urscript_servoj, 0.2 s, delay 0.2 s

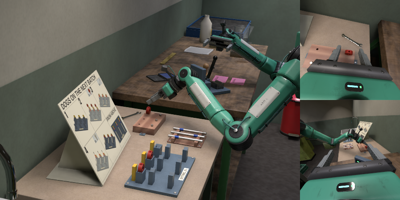R joints 48 23 -32 93 -62 70 -58, 591 -10 296, -19 98 -7, 98 19 7, 110. L joints 23 39 -13 108 -164 77 37, 680 423 103, 73 23 -64, 30 -96 0, 58. Torso joints 655. Base. Camera -426 2154 812, 51 -79 -33, -83 -56 6
servoj([0.8422, 0.3973, -0.5565, 1.6258, -1.0785, 1.2303, -1.0178]) # right
rq_move(0) # right
servoj([0.3995, 0.6825, -0.2320, 1.8820, -2.8647, 1.3395, 0.6499]) # left
rq_move(120) # left
set_torso([0.655])
set_base([0.000, 0.000, 0.0000])

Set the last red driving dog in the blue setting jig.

servoj([0.4000, 0.7124, -0.2708, 1.8726, -2.8534, 1.3076, 0.6894]) # left
set_base([0.000, 0.000, 0.0001])
